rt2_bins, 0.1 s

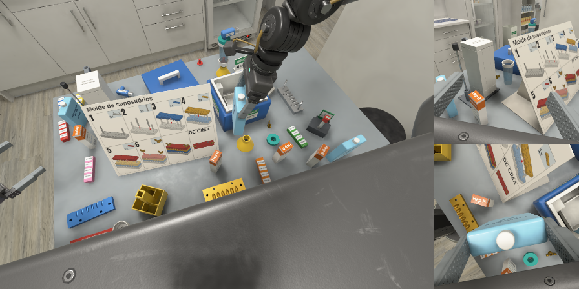R 441 -192 324, 8 28 -96, 96 -27 0, 94. L 472 435 259, 66 -73 -18, -75 -62 -24, 110. Base. Head -17 63. Camera 111 -20 758, 44 -13 -89, -29 -96 0

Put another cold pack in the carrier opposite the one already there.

0 146 122 126 128 128 138 61 128 128 128 128 128 128 0 128 128 128 128 128
